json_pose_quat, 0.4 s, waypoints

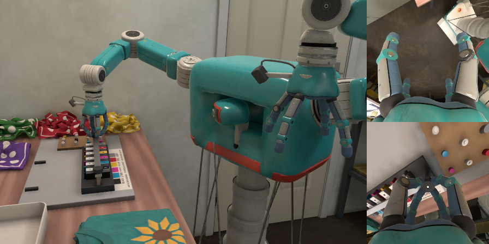R 353 -443 89, 1 0 -100, -99 17 -1, 21, tips 0 -18 123, 18 0 122, 0 16 122, -16 0 123. L 316 333 301, 1 1 -100, 0 -100 -1, 126, tips 0 73 123, 73 0 123, 0 -73 123, -73 0 123. Base. Camera 817 598 488, -62 -73 -30, -77 64 3
{"right": {"position": [0.353, -0.443, 0.089], "rotation": [0.004, -0.644, 0.765, -0.004], "gripper": 0.021, "thumb": [0.000, -0.018, 0.123], "index": [0.018, 0.000, 0.122], "middle": [0.000, 0.016, 0.122], "ring": [-0.016, 0.000, 0.123]}, "left": {"position": [0.316, 0.333, 0.301], "rotation": [0.004, -1.000, 0.001, -0.004], "gripper": 0.126, "thumb": [0.000, 0.073, 0.123], "index": [0.073, 0.000, 0.123], "middle": [0.000, -0.073, 0.123], "ring": [-0.073, 0.000, 0.123]}, "base": [0.000, 0.000, 0.000]}

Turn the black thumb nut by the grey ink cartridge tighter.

{"right": {"position": [0.353, -0.443, 0.088], "rotation": [0.001, -0.489, 0.873, -0.003], "gripper": 0.006, "thumb": [0.000, -0.001, 0.114], "index": [-0.005, 0.000, 0.109], "middle": [0.000, -0.005, 0.109], "ring": [0.007, 0.000, 0.108]}, "left": {"position": [0.317, 0.333, 0.300], "rotation": [0.000, -1.000, 0.000, 0.000]}}
